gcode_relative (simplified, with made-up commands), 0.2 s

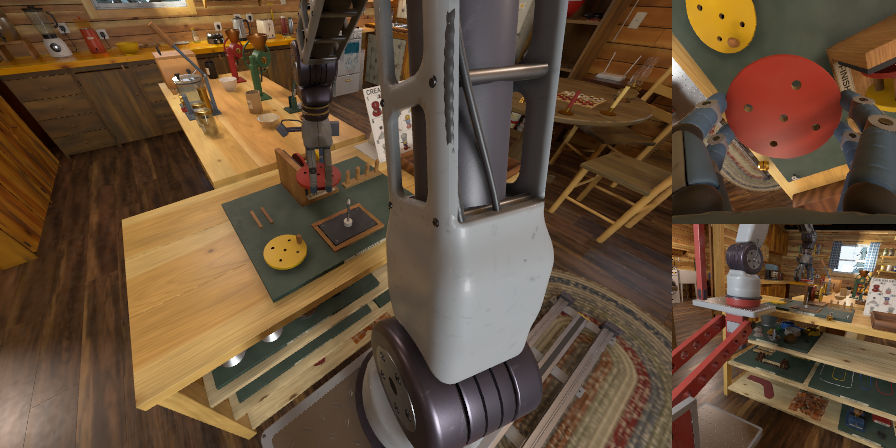R 768 -133 1026, 1 0 -100, 91 -42 1, 108, tips 19 -62 148, 18 61 148, -18 62 148, -18 -62 148. Base. Head -34 44. Camera 279 144 1385, 59 -40 -70, -56 -83 0

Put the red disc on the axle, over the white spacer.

G91 G1 X-33.6 Y-37.0 Z-15.9 A-0.2 B-0.1 C0.5 S92.4
